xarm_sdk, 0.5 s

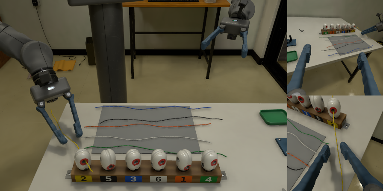R 593 -210 35, 67 24 -70, 34 -94 0, 28. L 444 334 161, 68 -68 -27, -71 -71 0, 124. Camera 1130 -154 520, -79 23 -57, 28 96 0
right.set_servo_cartesian([593.3, -209.9, 35.3, 179.9, -45.2, 20.1])
right.set_gripper_position(192)
left.set_servo_cartesian([444.2, 334.3, 160.9, -179.6, -74.2, -45.3])
left.set_gripper_position(850)

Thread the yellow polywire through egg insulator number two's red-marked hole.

right.set_servo_cartesian([593.4, -209.9, 35.4, 179.8, -44.9, 20.2])
right.set_gripper_position(0)
left.set_servo_cartesian([444.2, 334.3, 160.9, -179.5, -74.2, -45.4])
